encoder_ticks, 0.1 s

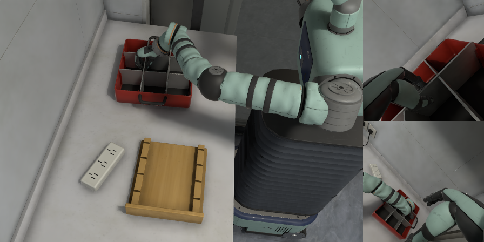R joints 147 62 -68 113 -116 128 -139, 349 -66 482, 0 0 -100, 100 0 0, 81, tips 13 -10 103, 18 89 104, 3 90 105. L joints 96 11 -84 59 70 -77 106, 625 -102 63, 5 -4 -100, -100 -4 -5, 2, tips 13 -32 105, 21 -47 105, 6 -46 106. Torso joints 184. Base. Camera 462 786 964, 0 -59 -81, -99 -10 7
3716,2748,1279,3330,727,3500,466,81,13,-10,103,18,89,104,3,90,105,3141,2168,1095,2718,2846,1167,3254,2,13,-32,105,21,-47,105,6,-46,106,184,0,0,2048

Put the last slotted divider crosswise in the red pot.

3717,2748,1279,3329,727,3501,466,81,13,-10,103,18,89,104,3,90,105,3141,2169,1095,2719,2846,1167,3255,8,13,-28,105,21,-50,105,6,-51,106,184,0,0,2048
